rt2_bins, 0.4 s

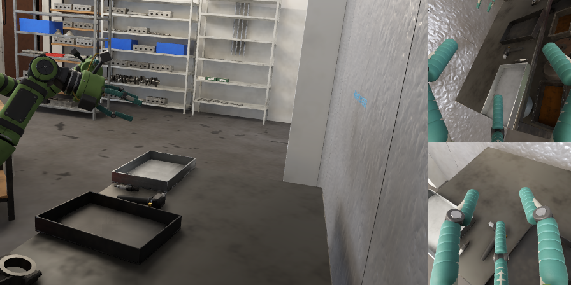R 456 -435 307, 93 -17 -33, -1 -90 44, 56. L 487 89 324, -21 -97 -12, -94 23 -26, 102. Camera 101 -1397 482, 52 82 -25, 85 -52 9

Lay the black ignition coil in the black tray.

0 146 135 96 91 169 118 114 128 128 128 128 128 128 0
